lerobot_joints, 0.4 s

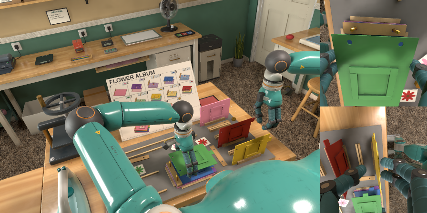R joints 94 93 -60 130 -64 92 65, 324 -263 1067, -4 5 -100, -100 7 4, 22, tips 0 -20 146, 12 19 146, -12 19 146. L joints 113 45 -92 114 -79 72 89, 373 34 958, 0 0 -100, 100 -1 0, 111, tips 0 66 146, 12 -62 147, -12 -63 148. Torso joints 470. Base. Camera -157 262 1638, 78 -23 -59, -35 -93 -10
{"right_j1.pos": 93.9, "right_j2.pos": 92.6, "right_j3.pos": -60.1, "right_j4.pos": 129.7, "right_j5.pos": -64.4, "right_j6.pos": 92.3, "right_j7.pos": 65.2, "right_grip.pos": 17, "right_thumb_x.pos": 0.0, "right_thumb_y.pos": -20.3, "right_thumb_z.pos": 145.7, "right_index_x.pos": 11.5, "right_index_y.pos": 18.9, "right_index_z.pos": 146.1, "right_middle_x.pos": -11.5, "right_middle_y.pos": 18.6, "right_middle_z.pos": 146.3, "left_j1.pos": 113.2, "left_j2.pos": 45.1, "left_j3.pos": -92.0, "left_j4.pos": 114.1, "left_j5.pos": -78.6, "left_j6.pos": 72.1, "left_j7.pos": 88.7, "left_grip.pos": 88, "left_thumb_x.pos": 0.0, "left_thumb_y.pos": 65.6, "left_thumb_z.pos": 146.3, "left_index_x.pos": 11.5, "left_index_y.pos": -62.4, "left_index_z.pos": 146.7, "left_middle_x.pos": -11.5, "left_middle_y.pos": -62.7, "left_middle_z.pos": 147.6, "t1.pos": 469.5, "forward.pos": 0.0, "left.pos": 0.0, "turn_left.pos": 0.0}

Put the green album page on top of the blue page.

{"right_j1.pos": 93.5, "right_j2.pos": 95.0, "right_j3.pos": -59.4, "right_j4.pos": 133.4, "right_j5.pos": -67.2, "right_j6.pos": 92.2, "right_j7.pos": 63.0, "right_grip.pos": 17, "right_thumb_x.pos": 0.0, "right_thumb_y.pos": -20.3, "right_thumb_z.pos": 145.8, "right_index_x.pos": 11.5, "right_index_y.pos": 19.0, "right_index_z.pos": 146.0, "right_middle_x.pos": -11.5, "right_middle_y.pos": 18.4, "right_middle_z.pos": 146.3, "left_j1.pos": 113.2, "left_j2.pos": 45.1, "left_j3.pos": -91.9, "left_j4.pos": 114.2, "left_j5.pos": -78.7, "left_j6.pos": 72.1, "left_j7.pos": 88.7, "left_grip.pos": 76, "left_thumb_x.pos": 0.0, "left_thumb_y.pos": 57.3, "left_thumb_z.pos": 147.9, "left_index_x.pos": 11.5, "left_index_y.pos": -54.9, "left_index_z.pos": 148.1, "left_middle_x.pos": -11.5, "left_middle_y.pos": -57.0, "left_middle_z.pos": 148.6, "t1.pos": 469.5, "forward.pos": -0.1, "left.pos": 0.2, "turn_left.pos": 0.0}
